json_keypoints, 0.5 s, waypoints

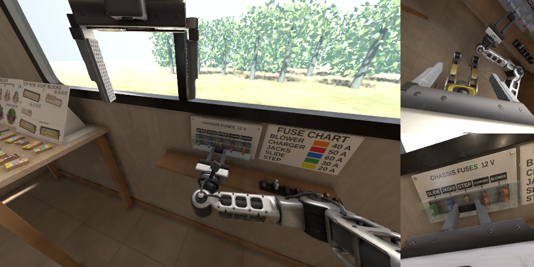R 542 -138 123, 88 -44 16, -44 -90 0, 35. L 340 36 411, 0 0 -100, 0 -100 0, 110. Base. Camera 130 -11 458, 85 -11 -51, -12 -99 0
{"right": {"points": [436.2, -85.0, 103.6, 554.5, -112.9, 122.7, 530.0, -162.4, 122.8]}, "left": {"points": [339.7, 36.3, 531.5, 339.8, -28.7, 411.5, 339.8, 101.3, 411.4]}, "base": [0.0, 0.0, 0.000]}

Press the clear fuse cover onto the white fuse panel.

{"right": {"points": [449.0, -90.5, 102.5, 564.9, -123.3, 122.2, 544.7, -163.7, 122.2]}, "left": {"points": [339.5, 36.7, 531.0, 339.6, -28.3, 411.0, 339.5, 101.7, 411.0]}, "base": [-0.2, 0.0, 0.000]}
